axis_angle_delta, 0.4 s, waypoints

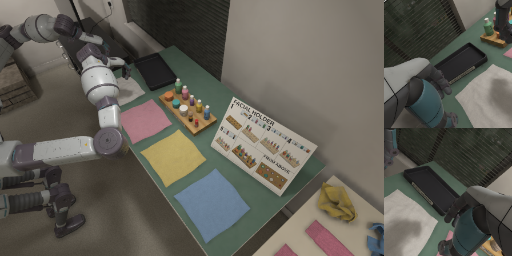R 755 -3 202, 0 0 -100, 99 16 0, 42, tips 21 27 153, 30 89 154, 6 89 154. L 750 237 207, 0 0 -100, -98 18 0, 42, tips 21 -26 153, 30 -89 154, 6 -89 155. Base. Camera 469 -1044 1054, 36 48 -80, 79 -61 -1

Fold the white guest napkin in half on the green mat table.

right position: 0.5 3.1 -12.4; rotation: -0.09 -0.63 0.77 1.2; gripper: 4.2; thumb: 0.0 0.0 0.0; index: 0.0 -0.1 0.0; middle: 0.0 0.0 0.0
left position: 0.6 -1.0 -12.9; rotation: -0.05 -0.72 0.69 1.8; gripper: 4.3; thumb: 0.0 0.0 0.0; middle: 0.0 0.0 0.0
base: 0.0 0.0 0.0
